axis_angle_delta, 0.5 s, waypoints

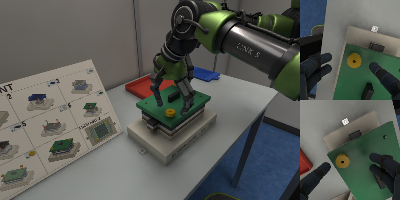R 407 -104 186, -9 6 -99, -75 66 11, 70, tips 0 -44 146, 12 43 147, -12 43 147. L 367 86 183, -9 1 -100, 98 -20 -9, 67, tips 0 44 146, 12 -40 147, -12 -40 147. Base. Camera 223 491 467, 40 -75 -53, -89 -45 -4

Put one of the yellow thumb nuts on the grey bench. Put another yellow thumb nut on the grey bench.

right position: 1.2 -0.8 -1.4; rotation: -0.09 -0.12 -0.99 20.1; gripper: 3.3; thumb: 0.0 1.8 -0.2; index: 0.0 -1.6 -0.2; middle: 0.0 -1.6 -0.2
left position: 1.0 -0.3 -1.9; rotation: -0.03 -0.65 -0.76 3.7; gripper: 3.9; thumb: 0.0 -1.6 -0.1; index: 0.0 1.4 0.0; middle: 0.0 1.4 0.0
base: 0.0 0.0 0.0
